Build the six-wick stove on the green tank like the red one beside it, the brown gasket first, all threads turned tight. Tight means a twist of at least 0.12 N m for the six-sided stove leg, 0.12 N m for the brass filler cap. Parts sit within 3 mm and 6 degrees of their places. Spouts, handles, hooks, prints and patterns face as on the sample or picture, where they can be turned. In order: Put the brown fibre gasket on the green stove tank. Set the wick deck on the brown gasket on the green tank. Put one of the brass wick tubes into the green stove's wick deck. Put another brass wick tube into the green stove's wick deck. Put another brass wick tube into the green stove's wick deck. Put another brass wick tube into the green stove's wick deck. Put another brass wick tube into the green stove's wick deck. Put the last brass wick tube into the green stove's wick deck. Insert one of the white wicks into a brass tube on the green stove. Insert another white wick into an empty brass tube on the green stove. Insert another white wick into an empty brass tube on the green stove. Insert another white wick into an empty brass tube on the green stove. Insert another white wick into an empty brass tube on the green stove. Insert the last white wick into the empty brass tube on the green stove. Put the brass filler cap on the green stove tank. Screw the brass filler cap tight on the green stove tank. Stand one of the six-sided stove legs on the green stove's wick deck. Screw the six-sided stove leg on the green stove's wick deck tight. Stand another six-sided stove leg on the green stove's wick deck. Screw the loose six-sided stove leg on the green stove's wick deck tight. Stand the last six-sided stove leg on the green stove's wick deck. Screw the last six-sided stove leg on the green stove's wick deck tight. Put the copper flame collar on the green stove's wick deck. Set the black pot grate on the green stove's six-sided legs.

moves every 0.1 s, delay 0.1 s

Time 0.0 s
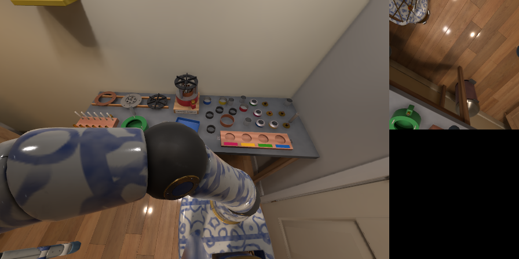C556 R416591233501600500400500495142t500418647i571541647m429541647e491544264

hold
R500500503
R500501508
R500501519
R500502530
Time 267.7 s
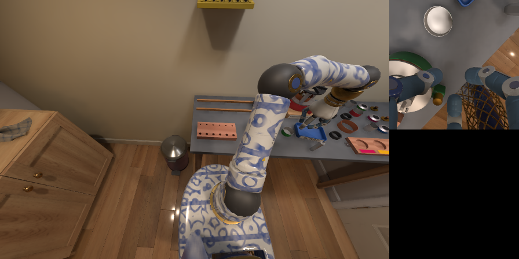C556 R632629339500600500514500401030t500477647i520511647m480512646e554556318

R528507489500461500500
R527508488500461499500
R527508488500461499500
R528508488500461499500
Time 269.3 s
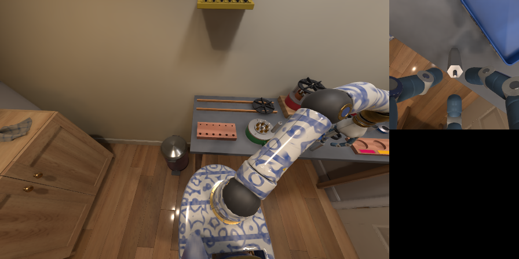C556 R663643326500600500600500510030t500477647i520511647m480512646e585566308

R500516502
R500519501
R500517500
R500513500
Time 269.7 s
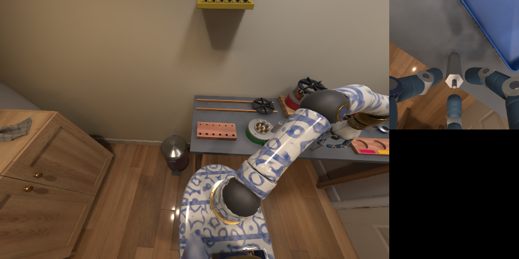C556 R663650327500600500600500510030t500477647i520511647m480512646e585568310

R500507500
hold
hold
Rt500503500i497499500m502499500
Rt500505500i495498500m504498500
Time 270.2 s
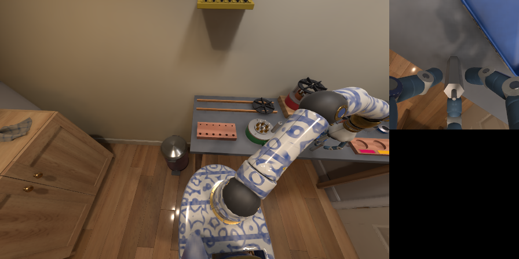C556 R663653327500600500600500510030t500477647i520511647m480512646e586569310

Ri495497500
Rt500505500i495497500m504497500
Rt500505500i495497500m504497500
Rt500505500i495497500
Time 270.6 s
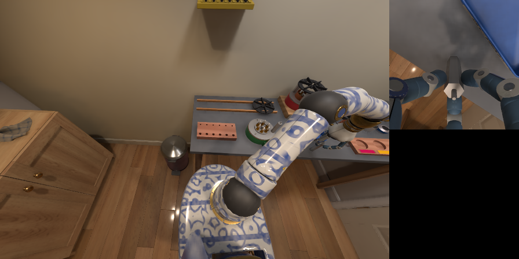C556 R663653327500600500600500510019t500482647i515508647m484509646e586569310

Rt500503500i499499499m504498500
Rt500505498i492496496m506496497
Rt500515492i480489487m519489488
Rt500524485i470483477m528483478
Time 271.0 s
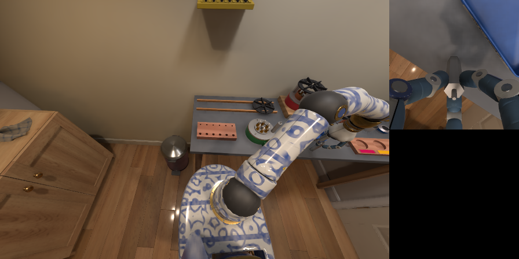C556 R663653327500600500600500510015t500485647i513508647m486508647e586569310

Rt500525483i469482474m530483475
Rt500524484m530483476
Ri470482475
Rt500523486m529483477
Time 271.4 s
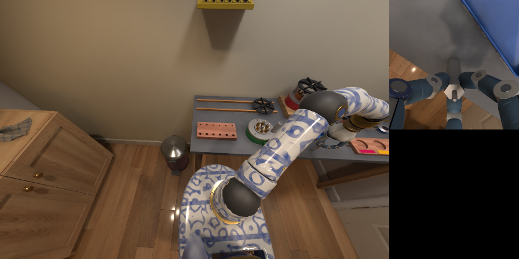C556 R663653327500600500600500510012t500486645i512507646m487508646e586569310

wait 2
R500495500
R499488500500499499500
R494479503500494499500
R487472507500487500500
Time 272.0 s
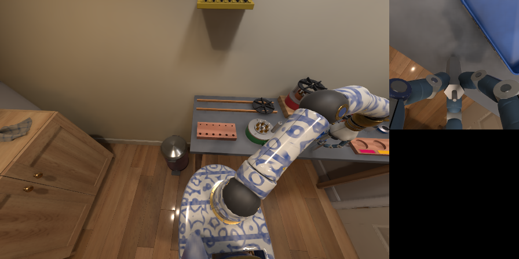C556 R662650327501600500599499511012t500486645i512507646m487508646e585568310

R478471513499476500500
R469474518499467500500
R464480521500462500500
R463484521500460501500
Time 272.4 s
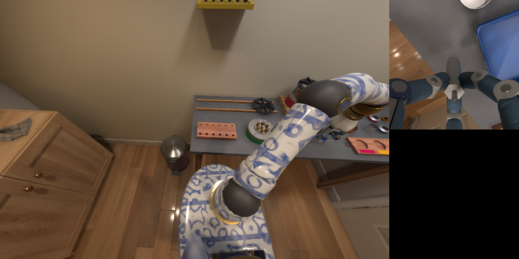C556 R652639333501600500588499548012t500486645i512507646m487508646e577560308

R463487521499460501500
R463489522499460500500
R463490522500460500500
R463490521500460500500e480488495
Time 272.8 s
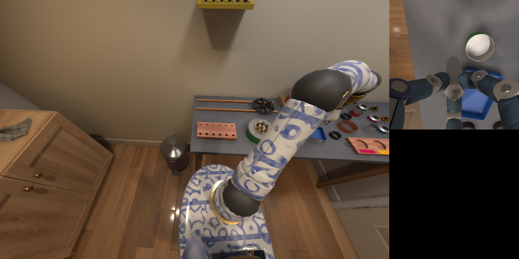C556 R637634342501600500546499589012t500486645i512507646m487508646e567551305

R463490521499460500500
R462490522499460501500
R464489521499460501500
R464490521500460500500
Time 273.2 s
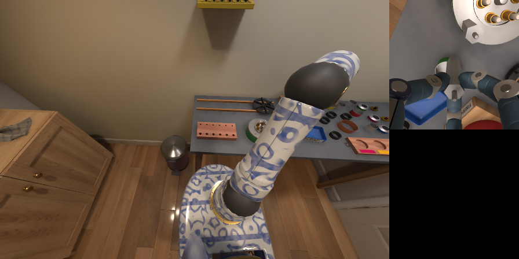C556 R621629351501600500489500599012t500486645i512507646m487508646e559546302

R463490522500460500500
R463490522500460500500
R463493522500460500500
R464496520499461500500
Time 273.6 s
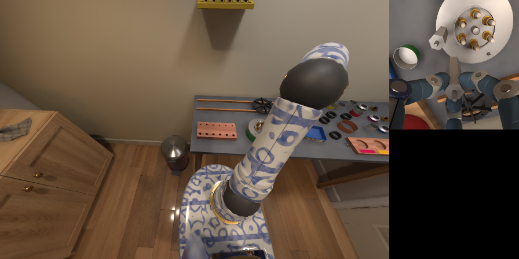C556 R605625360501600500436500577012t500486645i512507646m487508646e554543300

R468501519499465501500
R474506516500471501500
R484510510501482501500
R492510504501492500500i470481476m530484477
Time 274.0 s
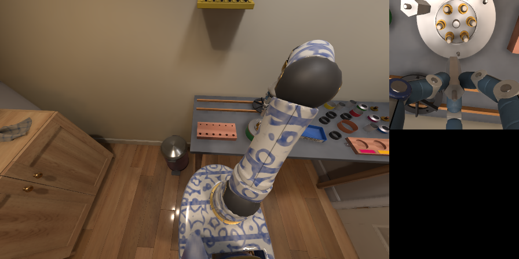C556 R593627368500600500408500538012t500486645i512507646m487508646e551543300

R498506501500498500500
hold
R500500500500500500500
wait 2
R500502500
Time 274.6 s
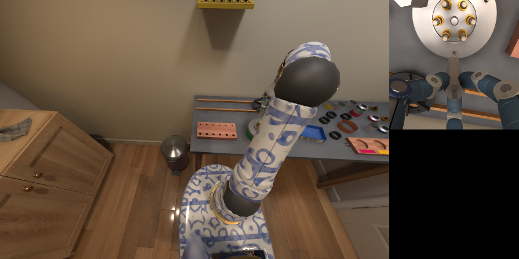C556 R592629368500600500406500535012t500486645i512507646m487508646e551543301

R500504499
R500505499499500501500
R500505499
R500505500
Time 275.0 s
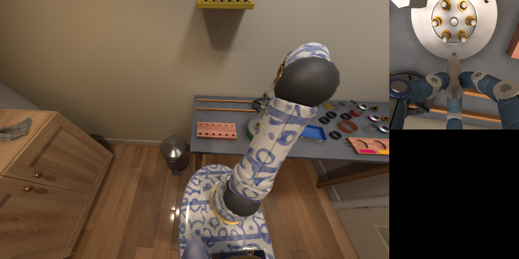C556 R592631368500600500406500535012t500486645i512507646m487508646e551543301

R500505500
R500505499500500501500
R500505499
R500505499
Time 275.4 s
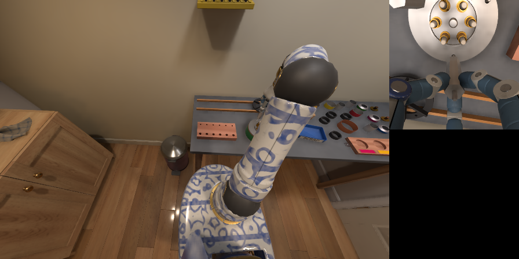C556 R592633368499600499406499535012t500486645i512507646m487508646e552544302

R500505500
R500505500
R500505500
R500505500
